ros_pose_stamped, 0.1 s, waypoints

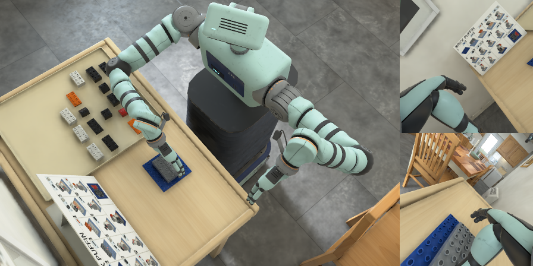R 463 81 901, -6 1 -100, 7 100 0, 81, tips 14 -25 96, 18 103 95, 3 103 97. L 398 395 1148, 0 0 -100, -100 0 0, 81, tips 13 10 103, 18 -89 104, 3 -90 105. Base. Camera 876 514 2324, -36 -28 -89, -72 69 7
right_pose: {position: {x: 0.4626, y: 0.0813, z: 0.9009}, orientation: {x: -0.036, y: -0.999, z: -0.003, w: 0.028}}
right_gripper: {position: 0.0806}
right_thumb: {thumb_x: 0.0141, thumb_y: -0.0246, thumb_z: 0.0958}
right_index: {index_x: 0.0184, index_y: 0.1034, index_z: 0.0952}
right_middle: {middle_x: 0.0032, middle_y: 0.1031, middle_z: 0.0972}
left_pose: {position: {x: 0.3985, y: 0.3954, z: 1.1483}, orientation: {x: 0.707, y: -0.707, z: 0.000, w: 0.001}}
left_gripper: {position: 0.0806}
left_thumb: {thumb_x: 0.0127, thumb_y: 0.0103, thumb_z: 0.1033}
left_index: {index_x: 0.0178, index_y: -0.0890, index_z: 0.1043}
left_middle: {middle_x: 0.0035, middle_y: -0.0895, middle_z: 0.1053}
base: {forward: 0.0000, left: 0.0000, turn_left: 0.000}

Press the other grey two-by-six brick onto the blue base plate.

right_pose: {position: {x: 0.4625, y: 0.0813, z: 0.9072}, orientation: {x: -0.040, y: -0.999, z: -0.002, w: 0.033}}
right_thumb: {thumb_x: 0.0113, thumb_y: -0.0235, thumb_z: 0.0959}
right_index: {index_x: 0.0173, index_y: 0.1013, index_z: 0.0968}
right_middle: {middle_x: 0.0032, middle_y: 0.1027, middle_z: 0.0980}
left_pose: {position: {x: 0.3985, y: 0.3952, z: 1.1480}, orientation: {x: 0.707, y: -0.707, z: 0.000, w: 0.000}}
base: {forward: 0.0006, left: 0.0008, turn_left: 0.001}
